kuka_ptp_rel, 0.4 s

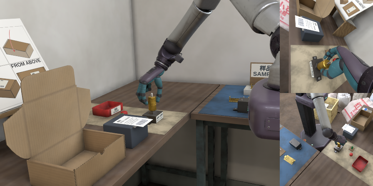R joints 46 60 9 71 37 54 -110, 559 -281 85, 0 1 -100, 70 72 0, 37, tips 15 20 124, 24 72 125, 6 73 125, -10 41 61, -21 39 55. Torso joints 675. Base. Camera 93 828 431, 41 -88 -25, -91 -41 -6

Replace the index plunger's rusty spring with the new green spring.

PTP_REL {A1 -3.79, A2 -7.83, A3 1.94, A4 17.34, A5 22.90, A6 -38.17, A7 18.88}
GRIP(36.3)
SET_middle({middle_x 1.0, middle_y -0.1, middle_z -0.1})
SET_ring({ring_x 0.0, ring_y -0.5, ring_z 4.2})
SET_little({little_x -0.4, little_y -0.2, little_z 1.9})
